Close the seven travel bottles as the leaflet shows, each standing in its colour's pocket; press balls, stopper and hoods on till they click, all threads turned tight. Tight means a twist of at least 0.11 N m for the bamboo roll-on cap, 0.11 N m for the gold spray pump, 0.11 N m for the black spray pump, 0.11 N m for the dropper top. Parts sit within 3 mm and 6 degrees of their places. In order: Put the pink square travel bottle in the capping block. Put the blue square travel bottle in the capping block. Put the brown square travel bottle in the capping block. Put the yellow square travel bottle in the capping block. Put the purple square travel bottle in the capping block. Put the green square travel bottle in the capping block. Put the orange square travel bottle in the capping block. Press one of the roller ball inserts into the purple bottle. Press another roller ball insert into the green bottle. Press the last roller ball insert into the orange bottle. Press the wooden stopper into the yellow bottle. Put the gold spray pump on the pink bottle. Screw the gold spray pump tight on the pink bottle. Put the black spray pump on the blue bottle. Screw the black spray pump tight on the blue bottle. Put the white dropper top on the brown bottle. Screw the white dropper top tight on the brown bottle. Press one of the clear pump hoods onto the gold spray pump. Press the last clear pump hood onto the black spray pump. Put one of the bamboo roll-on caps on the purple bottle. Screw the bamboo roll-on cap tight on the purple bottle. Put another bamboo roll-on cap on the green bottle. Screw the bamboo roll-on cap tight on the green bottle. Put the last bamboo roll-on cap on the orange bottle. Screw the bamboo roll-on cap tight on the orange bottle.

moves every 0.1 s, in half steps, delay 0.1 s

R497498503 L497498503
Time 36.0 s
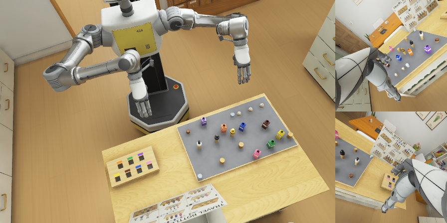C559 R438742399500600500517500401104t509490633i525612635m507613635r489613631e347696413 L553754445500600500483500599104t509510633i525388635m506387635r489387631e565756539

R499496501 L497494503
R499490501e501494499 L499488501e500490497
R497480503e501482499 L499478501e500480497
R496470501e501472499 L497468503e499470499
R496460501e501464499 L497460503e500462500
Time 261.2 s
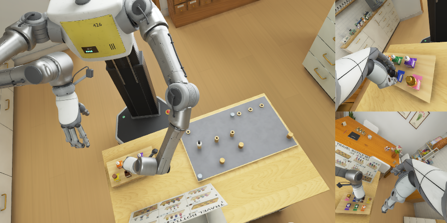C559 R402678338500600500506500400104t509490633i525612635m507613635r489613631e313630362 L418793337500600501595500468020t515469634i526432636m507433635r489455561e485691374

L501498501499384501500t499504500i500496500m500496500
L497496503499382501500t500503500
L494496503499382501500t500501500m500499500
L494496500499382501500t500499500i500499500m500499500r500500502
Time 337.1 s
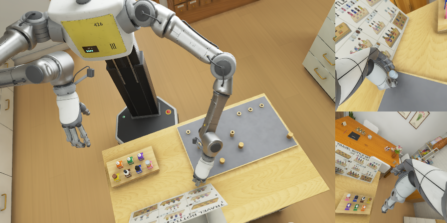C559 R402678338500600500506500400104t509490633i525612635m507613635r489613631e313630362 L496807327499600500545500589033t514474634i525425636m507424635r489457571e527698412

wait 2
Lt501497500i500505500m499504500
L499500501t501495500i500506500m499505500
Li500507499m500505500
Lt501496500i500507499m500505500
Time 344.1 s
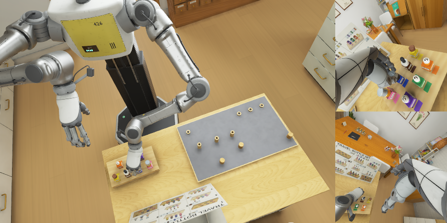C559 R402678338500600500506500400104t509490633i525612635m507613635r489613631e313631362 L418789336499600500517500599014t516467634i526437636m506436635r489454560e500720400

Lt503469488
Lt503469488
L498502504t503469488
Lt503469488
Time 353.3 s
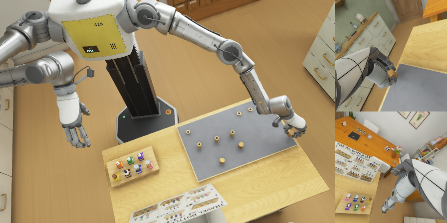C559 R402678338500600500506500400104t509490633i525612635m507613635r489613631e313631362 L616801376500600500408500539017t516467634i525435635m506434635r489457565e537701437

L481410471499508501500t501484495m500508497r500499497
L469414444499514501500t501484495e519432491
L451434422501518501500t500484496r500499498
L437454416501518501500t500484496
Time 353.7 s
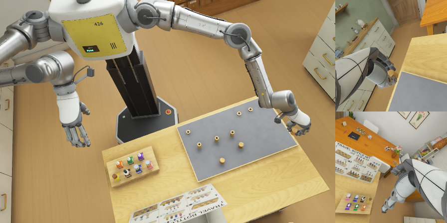C559 R402678338500600500505500400104t509490633i525612635m507613635r489613631e313631363 L613784370501600499410501543016t516467634i525435635m506434635r489455562e543686441

L423472416500518503500t500484496r500498499
L417480421499518501500t500484495
L407484428500518500500t500484495
L404484433500516500500t500484495
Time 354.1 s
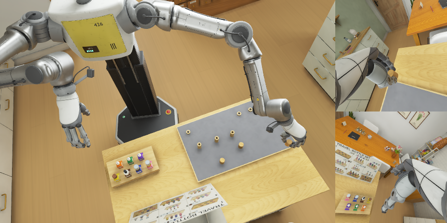C559 R402678338500600500505500400104t509490633i525612635m507613635r489613631e313631362 L599778353500600500416500554017t516467634i525435635m506434635r489453560e543682437

L399486439500514500500t500484495
L396488442499514501500t500484495e491502473
L394488449499514501500t500484495
L392486453499514501500t499484495
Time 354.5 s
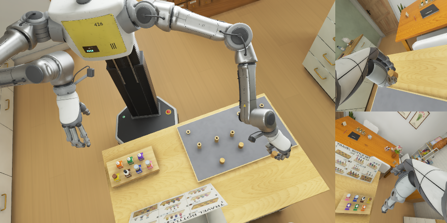C559 R402678338500600500506500400104t509490633i525612635m507613635r489613631e313631363 L579775339500600500422500563016t516467634i525435635m506434635r489453560e542682433

L391486460501512501500t499484495
L389486461501512501500t499484495
L388486465500512500500t499484495e487508468
L393486471500510500500t499484495i499508498e487508471
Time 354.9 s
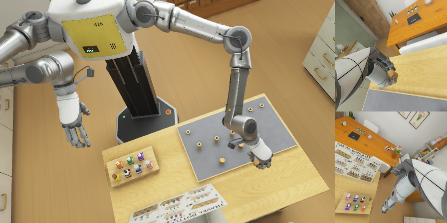C559 R402678338500600500506500400104t509490633i525612635m507613635r489613631e313631362 L557773330500600500428500570016t516467634i525435635m506434635r489453560e541683429

L430490484t499484495e489506477
L472496496t499484495m500508497
Lt499484495
L501498504499502501500t499484495
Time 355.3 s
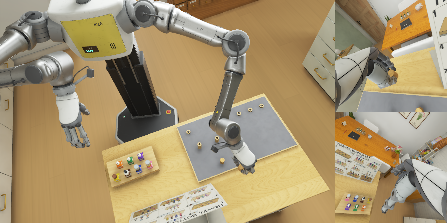C559 R402678338500600500506500400104t509490633i525612635m507613635r489613631e313630362 L542771326500600500431500573016t516467634i525435635m506434635r489453560e539683425

L500496503t498485495
Lt498485495
Lt498485495
Lt498484495i499508497
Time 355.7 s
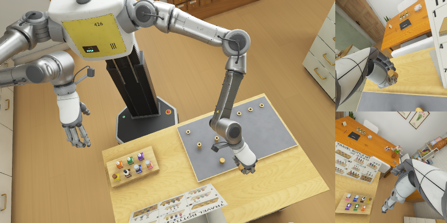C559 R402678338500600500506500400104t509490633i525612635m507613635r489613631e313630362 L542771326500600499432500573017t516467634i525435635m507434635r489453560e539683426

L500498500t498484495
Lt498484495
Lt498484495
Lt498484495
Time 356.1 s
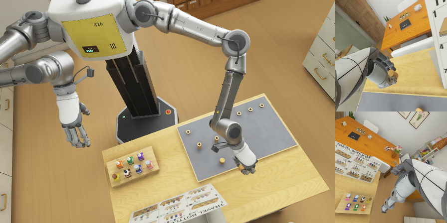C559 R402678338500600500505500400104t509490633i525612635m507613635r489613631e313631362 L543771325500600500432500573016t516467634i526436635m507434635r489453560e539683425

Lt498484495
Lt498484495
L473494498500502500500t498484495
L430490489500506500500t498484495
L396488483500510500500t498484495
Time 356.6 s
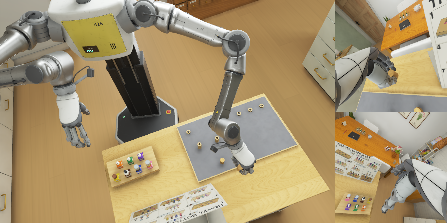C559 R402678338500600500506500400104t509490633i525612635m507613635r489613631e313631362 L539771325499600499433500574016t516467634i526436635m507434635r489453560e539683425

L382486482501510499500t498484495
L380486486501510499500t498484495e477516461
L381486494500510500500t498484495e477514461
L383486498500510500500t498484495e476516462
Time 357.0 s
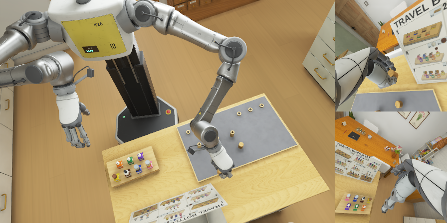C559 R402678338500600500505500400104t509490633i525612635m507613635r489613631e313631362 L516769321500600500438500579016t516467634i526436635m507434635r489453560e536687420

L382488504500510500500t498484495e473522462
L381486508501510501500t498484495e470522462
L381488511501510501500t498484495e467526462
L382486515500510500500t497484495e466524461
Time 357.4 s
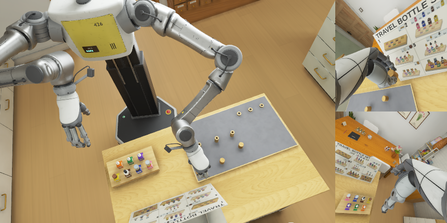C559 R402678338500600500506500400104t509490633i525612635m507613635r489613631e313630362 L492766322500600500444500583016t516467634i526436635m507434635r489453560e531690413

L382488520500510500500t497485495e463526461
L383486525500510500500t497484495e462524462
L384488532501510501500t497484495e459526462
L387486538501510501500t497484495e457526463
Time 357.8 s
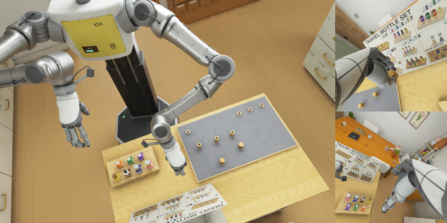C559 R402678338500600500505500400104t509490633i525612635m507613635r489613631e313630362 L468764326500600499450501586016t516467634i526436635m507434635r489453560e524695406

L388486542501512499500t497484495e454528463
L390488546501512499500t497484495e450530465
L392488552501512501500t497484495e449528466
L398490558501510501500t497484495e447530470
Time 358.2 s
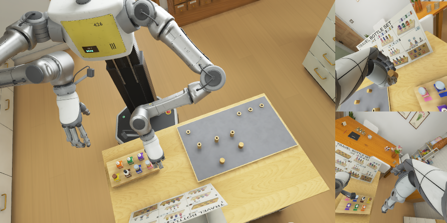C559 R402678338500600500506500400104t509490633i525612635m507613635r489613631e313630362 L445762335500600499457500590016t516467634i526436635m507434635r489453560e515701399

L402496565500512500500t497484495e444534473
L407512568501512499500t497484495e444542481
L419536568501510499500t497484495e446548493
L439560555501508501500t497484495e457548504
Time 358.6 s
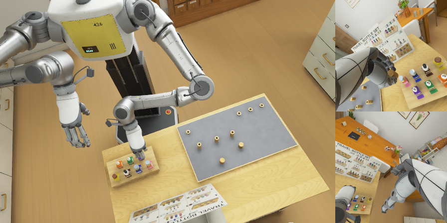C559 R402678338500600500505500400104t509490633i525612635m507613635r489613631e313631362 L426763348500600500464500593016t516467634i526436635m507434635r489453560e504708394

L468576533500506500500t497484495
L488576514t497484495
L498564504t497484495
L500546503t497484495
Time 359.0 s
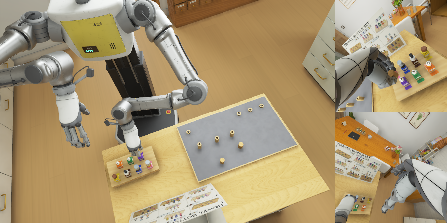C559 R402678338500600500506500400104t509490633i525612635m507613635r489613631e313631362 L420778354501600500467500594016t516467634i526436635m507434635r489453560e497718396

L500528503t497484495e498506504
L500514503t497484495
Lt497484495
Lt497484495
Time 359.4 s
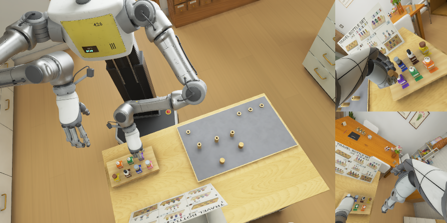C559 R402678338500600500506500400104t509490633i525612635m507613635r489613631e313630362 L420783354500600500467500594016t516467634i526436635m507434635r489453560e497720398

Lt497485495
Lt497485495
Lt497484495
Lt497484496
Lt496484496
Lt496484495
Lt496484495
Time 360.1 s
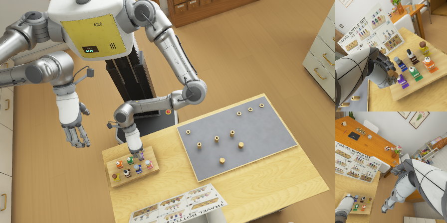C559 R402678338500600500506500400104t509490633i525612635m507613635r489613631e313631362 L420783354500600500467500594016t516468634i526436635m507434635r489453560e497720398

L500500503t496484495
Lt496484495
Lt496484495
Lt496484495
L500498500t496484495
L500500500t496484495
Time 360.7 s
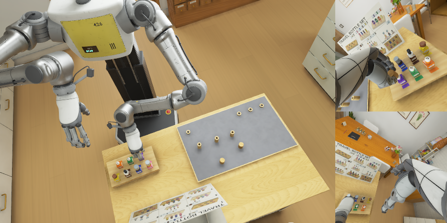C559 R402678338500600500506500400104t509490633i525612635m507613635r489613631e313631362 L420783354500600500467500594016t516468634i526436635m507434635r489453560e497720398

L499504499t496484495
L499506501t496484495
L499508501t496484495
L499508501t496484495
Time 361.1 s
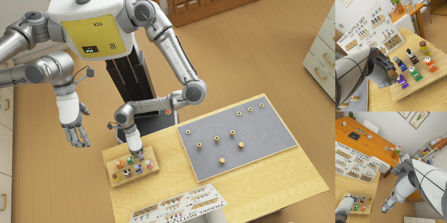C559 R402678338500600500506500400104t509490633i525612635m507613635r489613631e313631362 L420785353500600500467500594016t516468634i526436635m507434635r489453560e497720398

L499510501t496484495
L500508503t496484495
L500508503t496484495
L499508501t496484495
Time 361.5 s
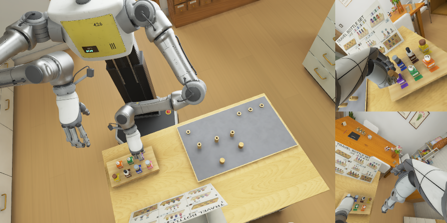C559 R402678338500600500506500400104t509490633i525612635m507613635r489613631e313631362 L420787353500600500467500594016t516468634i526436635m507434635r489453560e496721399

L499510501t496484495
L499510501t496484495m500507497
L500508503t496484495
L500508503t496484495
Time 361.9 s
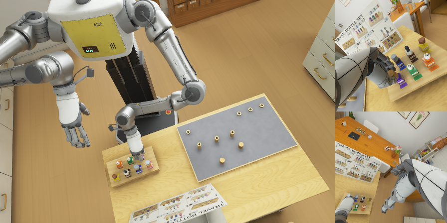C559 R402678338500600500506500400104t509490633i525612635m507613635r489613631e313631362 L420789353500600500467500594016t516468634i526436635m507434635r489453560e496722399

L500508503t496484495
Lt496484495
Lt496484495
Lt496484495
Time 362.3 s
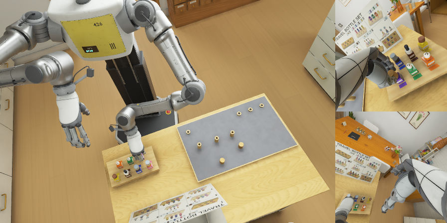C559 R402678338500600500506500400104t509490633i525612635m507613635r489613631e313631362 L420790353500600500467500594016t516468634i526436635m507434635r489453560e495723400

Lt496484495
L499500501t496484495e499490490
Lt495484495e498468469
Lt495484495e496446449
Lt495484495e492434439
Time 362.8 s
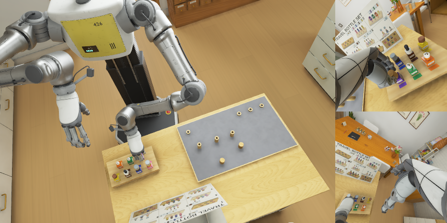C559 R402678338500600500506500400104t509490633i525612635m507613635r489613631e313630362 L420791353500600499467501594016t516468634i526436635m507434635r489453560e495720397

Lt495484495e486430439
L499498501501500501500t495484495e479428440
Lt495484495e475430444
Lt495484495
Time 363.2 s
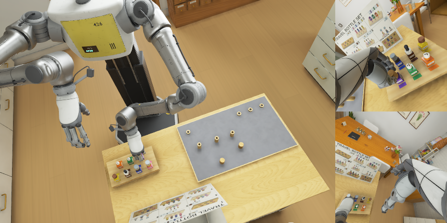C559 R402678338500600500505500400104t509490633i525612635m507613635r489613631e313630362 L420791353499600499467500594016t516468634i526436635m507434635r489453560e493707385

Lt495484495
L500500503t495484495e496494496
Lt495484495
Lt495484495
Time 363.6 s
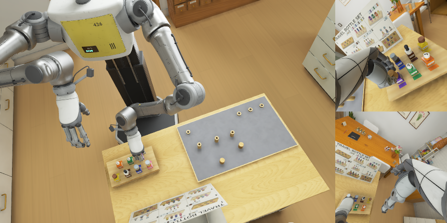C559 R402678338500600500506500400104t509490633i525612635m507613635r489613631e313630362 L420791353499600500467500594016t516468634i526436635m507434635r489453560e491701381

L499500501500506500500t495484495
L500500500500534500500t495484495
L501500501500564500500t495484495e533456497
L501498501500592500500t495484495
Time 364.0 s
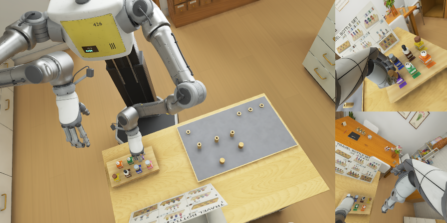C559 R402678338500600500506500400104t509490633i525612635m507613635r489613631e313630362 L420791353500600500482500598016t516468634i526436635m507434635r489453560e492699381

L501498501500610500500t495484495e547428497
L501500501500616500500t495484495
L501500501501618501500t495484495i499507498e530442499
L501498501501618501500t495484495
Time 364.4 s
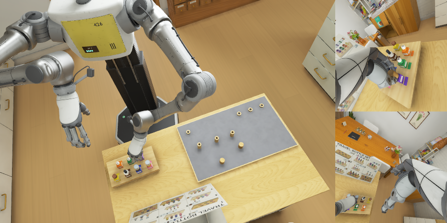C559 R402678338500600500506500400104t509490633i525612635m507613635r489613631e313631362 L419791353501600500554500584016t516468634i526436635m507434635r489453560e500686380

L501498501501620501500t495484495
L503500503501618501500t495484495
L504500502503618500500t495484495
L501500501503618500500t495484495
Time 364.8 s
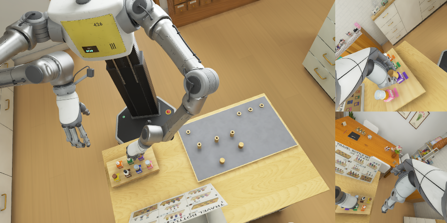C559 R402678338500600500505500400104t509490633i525612635m507613635r489613631e313631362 L420791354500600499599500516016t516468634i526436635m507434635r489453560e503681380

L500498500503618500500t495484495
L500500500501618499500t495484495
L499500499501614499500t496489497i499505498m500505498
L499498501501600499500t499497499i500501499m500502499
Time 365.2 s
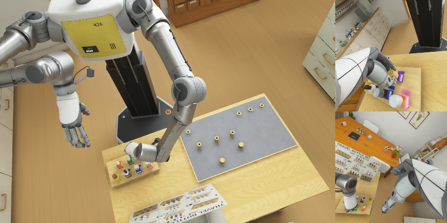C559 R402678338500600500505500400104t509490633i525612635m507613635r489613631e313630362 L420791354499600500578500437016t516467634i527436635m507434635r489453560e491684374

L499498501501572499500t500501500i500499500m500499500
L499498501500512497500
L500498500500454497500t500501500m500499500
L503500503500412500500i500499500m500499500
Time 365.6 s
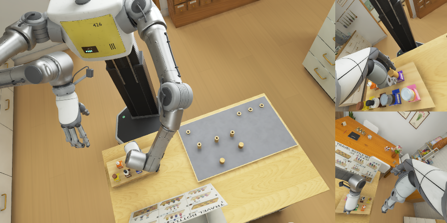C559 R401678338500600500506500400104t509490633i525612635m507613635r489613631e313630362 L420791354500600500555500416020t515469634i527434635m507433635r489453560e479684370

L503498503499392501500t500503500i500497500m500497500
L503498503499384501500t499504500i500496500m500496500
L501496501499382501500t500502500m500497500
L499498501499382501500
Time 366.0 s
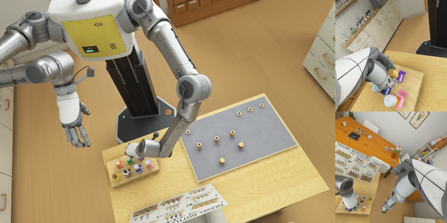C559 R402678338500600500506500400104t509490633i525612635m507613635r489613631e313630362 L420791354501600501597499477027t515473634i527430635m507429635r489453560e495683376

L496496501499382501500t500498500i499498500m500499500r500502504
L496496501497382503500i499498500r500503507
L499496501497382503500t500499500r500503507
L500498503497382500500r500501506
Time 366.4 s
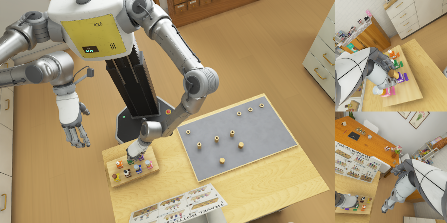C559 R402678338500600500505500400104t509490633i525612635m507613635r489613631e313630362 L420791353499600501582500557027t515471634i526428635m507428635r489456566e502680380

L501498504499382499500r500500504e469550496
L500498506497382497500
L500498506497386497500t500498500i500502500m500502500r500500502e451572497
L498500507499402496500t501496500i500505500m500505500
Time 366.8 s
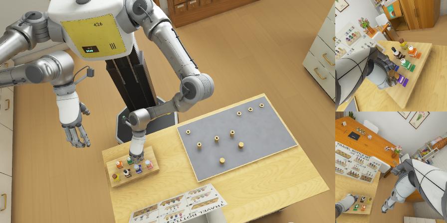C559 R402678338500600500506500400104t509490633i525612635m507613635r489613631e313630362 L420790353498600501513499599027t515471634i526428635m507428635r489456571e498688380

L497498506499422496500t501496500m500505500e452554499
L497498503499454496500t501496500i500505500m500505500
Lt500501500i499500500m500505500
L499498501499498499500m500506500
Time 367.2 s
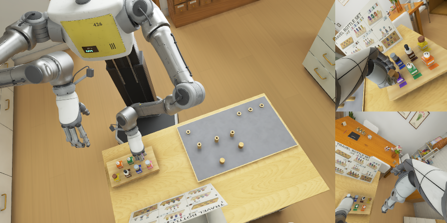C559 R402678338500600500506500400104t509490633i525612635m507613635r489613631e313630362 L420790354499600500467499594020t515469634i526432636m507433636r489456572e491699380

Lt501494499i499503499m499502499r500500499
L500500503500506500500t501487497i500507498m499502498r500500497
L499500501500530500500t501490498i500505499m500501498
L499498501500560500500t501490498i499506499m500502499r500500497e528458495
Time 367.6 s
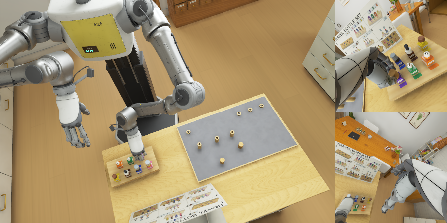C559 R402678338500600500506500400104t509490633i525612635m507613635r489613631e313630362 L420790354500600500470500596017t516467634i526433635m506436635r489456570e490699380

L500500500500590500500t501489497i499507498m500503499r500500497e540438496
L501500501500608500500t501488496i499509497m500504498r500500497e545430499
L501500501500616503500t501487496m500505498r500500497e544432503
L500500503500618503500t501485496i498510497r500499497
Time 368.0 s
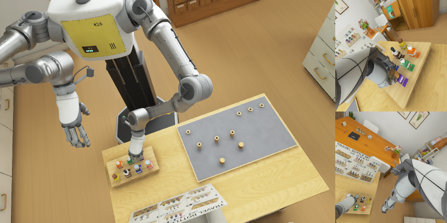C559 R402678338500600500506500400104t509490633i525612635m507613635r489613631e313630362 L420791353501600500534500594016t516467634i526433635m507436635r489456566e497688379

L500498503501618501500t501484495i498510497r500499497
L503500503503618500500t501484495r500499497
L503500503503618500500t501484495
L503500503503618500500t501485496i498511497r500499498
